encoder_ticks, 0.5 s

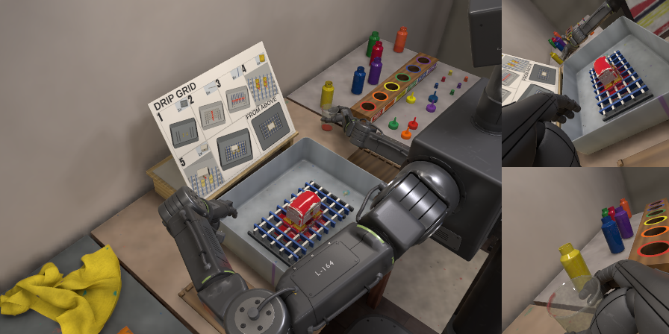R joints 8 9 0 77 -51 -30 140, 610 -343 55, 90 15 -41, 17 -98 1, 40, tips 13 12 105, 18 64 105, 3 65 105, -11 64 102, -23 74 92. L joints 19 79 -27 107 110 -66 -62, 414 333 202, 0 0 -100, -26 97 0, 81, tips 12 21 98, 18 -99 98, 3 -99 99, -10 -100 96, -24 -97 79. Torso joints 804. Base. Camera -100 756 1060, 50 -51 -70, -71 -70 0
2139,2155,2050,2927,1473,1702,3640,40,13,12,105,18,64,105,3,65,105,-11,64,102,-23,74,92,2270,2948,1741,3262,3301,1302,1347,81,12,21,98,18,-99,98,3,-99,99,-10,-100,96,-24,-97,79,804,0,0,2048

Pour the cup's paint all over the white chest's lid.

2139,2155,2050,2926,1474,1702,3640,45,13,9,105,18,67,105,3,69,105,-11,68,102,-23,76,91,2271,2947,1741,3262,3300,1301,1348,81,12,21,98,18,-99,98,3,-99,99,-10,-100,96,-24,-96,79,803,0,0,2048
